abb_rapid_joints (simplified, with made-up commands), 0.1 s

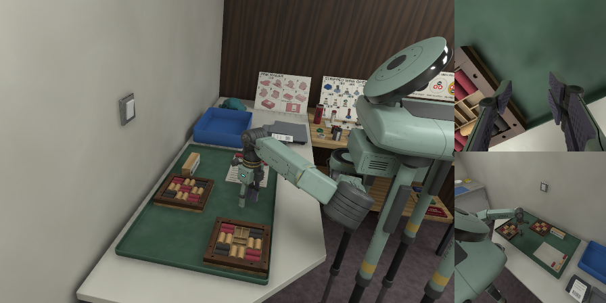R joints -84 109 71 127 64 93 -17, 565 91 82, 0 1 -100, -51 -86 -1, 50. Torso joints 546. Base. Camera 515 989 741, 13 -88 -46, -98 -18 6
MoveAbsJ [-83.5,109.1,70.9,126.6,63.8,93.3,-16.6], v10, fine, tool0;
g_MoveTo 50.2;
Set_torso [545.5];
Set_base [0.0,0.0,0.0];

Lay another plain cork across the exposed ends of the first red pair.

MoveAbsJ [-74.3,110.6,71.0,127.8,62.4,91.2,-18.4], v400, fine, tool0;
Set_base [0.0,0.1,0.0];
